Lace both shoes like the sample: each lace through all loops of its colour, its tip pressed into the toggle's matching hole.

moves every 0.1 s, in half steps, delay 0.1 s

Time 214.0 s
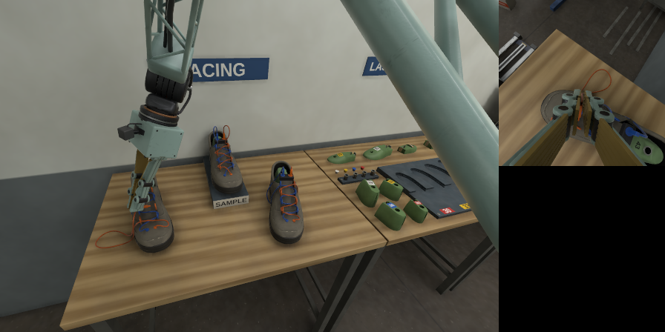C535 R426609361467590473429495570005e500458306

R503504504
R509512509
R514518513
R515516514503502499500
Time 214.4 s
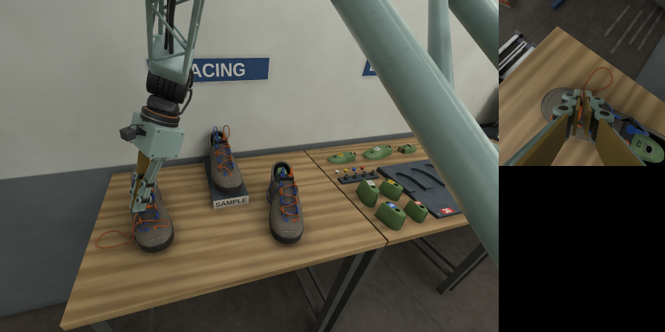C535 R428611363468591473428495570005e500459307

R515514516
R515512516504500495500
R511514514509498491500
R506510505517500484500
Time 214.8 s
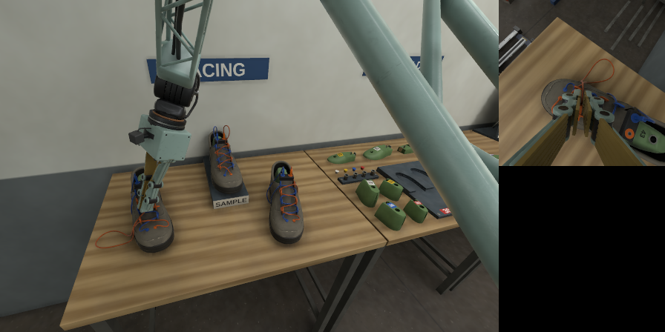C535 R430614366469592475429495570005e501460308

R501506498524500478500
R497504496527500475500
R496506498522500477500
R497502501513500486500
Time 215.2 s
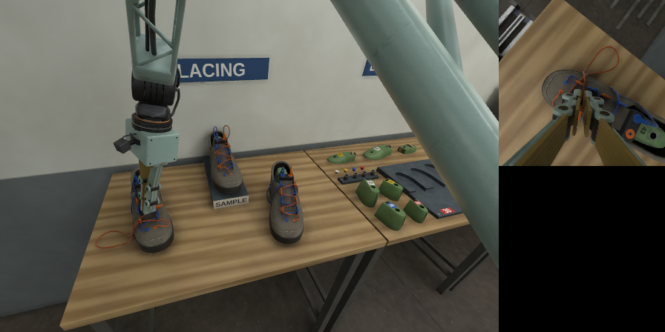C535 R431616366482598489428494569005e496457302

R500500500504500495510
R501500498500500500505
hold
hold
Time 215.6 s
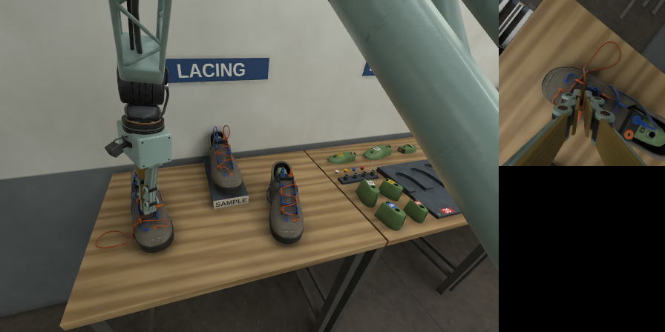C535 R431616366486599492428495569011e493455299

R500492500503504499500
R498472499506514496500
R502458501509522495513
R510458507510528494500
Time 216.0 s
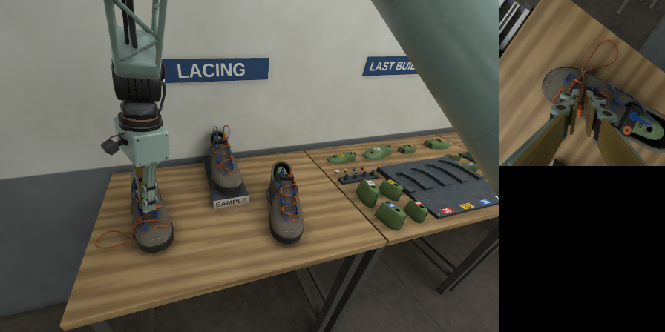C535 R430612366486599496432494573011e493453297

R523474517511530492500
R535488525511530490500
R537502529511526492500
R532516522508520493500
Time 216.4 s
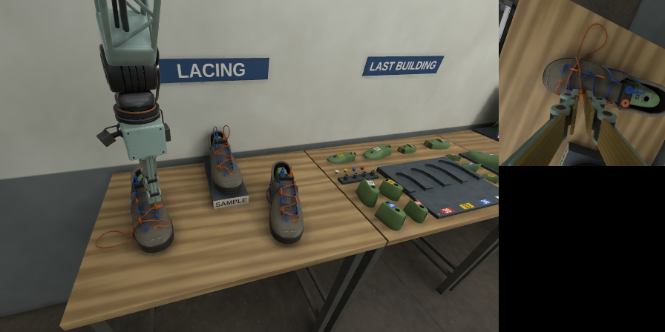C535 R436607370492599506449491586011e495447292

R518528513505512494500
R505536504
R498538499
R496532498
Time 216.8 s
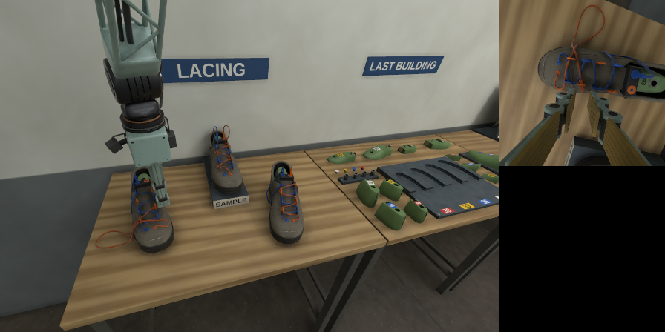C535 R439613372495599509456490589024e494449293

R499522497
hold
R500502500
hold
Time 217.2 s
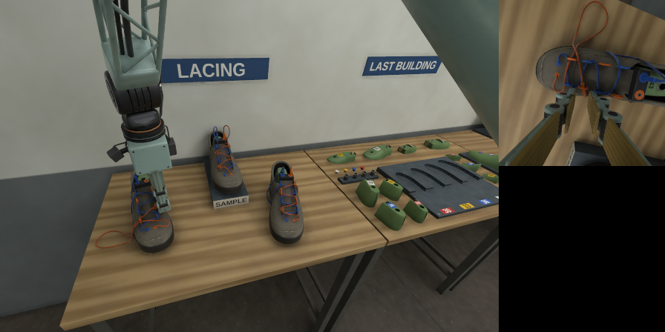C535 R439617372496599509455490589024e492452295

hold
R500500500500500500476
hold
hold
hold
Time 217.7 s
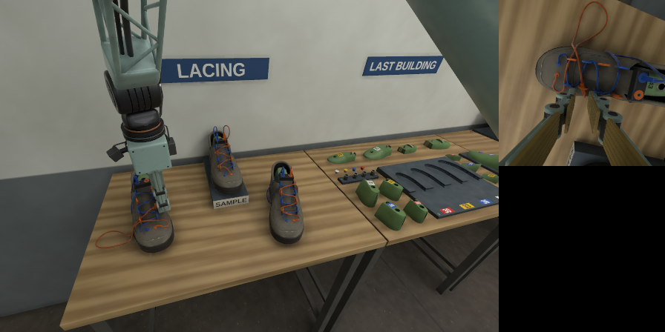C535 R439617372496599509455490589015e492452295

hold
hold
hold
hold
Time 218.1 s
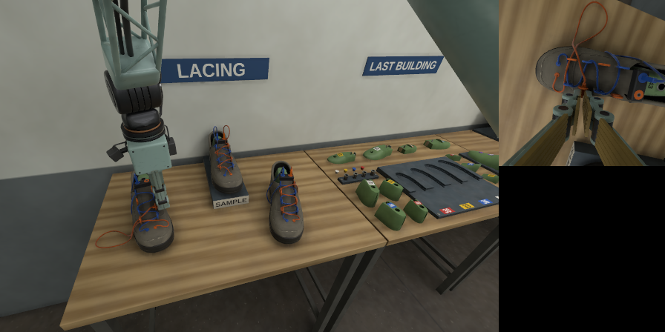C535 R439617372496599509455490589005e492452295

R509500504
R526498515
R543492522499502502500
R547484527499504502500
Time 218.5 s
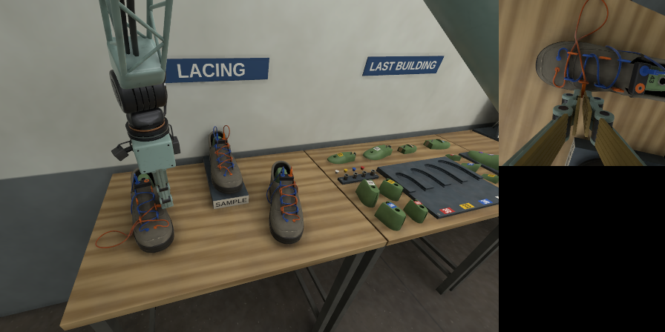C535 R444617375495599509456490589005e495451296

R543468527500508500500
R532442531499514497500
R524408534497524496500
R517378539496532498500
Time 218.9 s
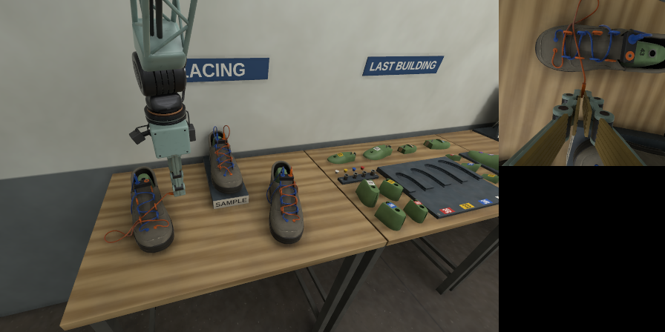C535 R450608380495599509463490592005e501448296

R515362543496536500500
R513350546496538500500
R513350546496538500500
R513350546498538499500
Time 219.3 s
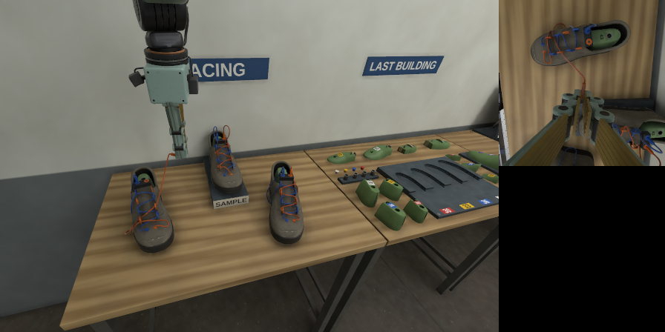C535 R454578389497600507489492599005e508441292

R513350546497538501500
R513350546497540501500
R513352546497538501500
R513358544497536501500
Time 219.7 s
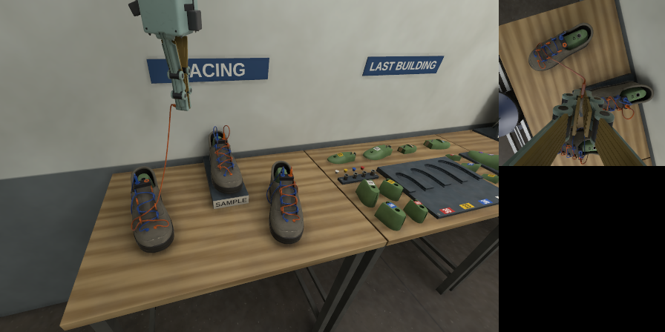C535 R457546399498600506518495598005e512438291

R511374538497534501500
R509402533497528501500
R506444520498522499500
R505494504498522499500
